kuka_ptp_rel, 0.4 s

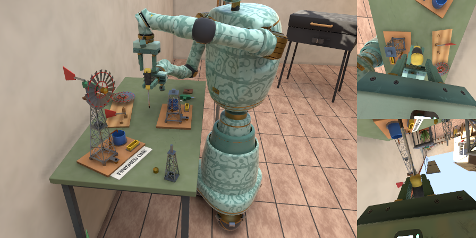R joints 9 20 -19 123 -141 40 144, 495 -69 203, 71 70 -8, -70 71 0, 26. L joints 114 -4 -97 70 141 -108 -29, 491 -71 288, 1 1 -100, 70 -71 0, 50. Torso joints 298. Base. Camera 939 1034 729, -41 -75 -51, -88 48 0

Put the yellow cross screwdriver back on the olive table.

R: PTP_REL {A1 -0.66, A2 0.32, A3 0.31, A4 0.71, A5 0.13, A6 0.02, A7 0.00}
R: GRIP(0.0)
L: PTP_REL {A1 2.57, A2 -0.48, A3 1.02, A4 -1.90, A5 3.65, A6 -3.09, A7 0.48}
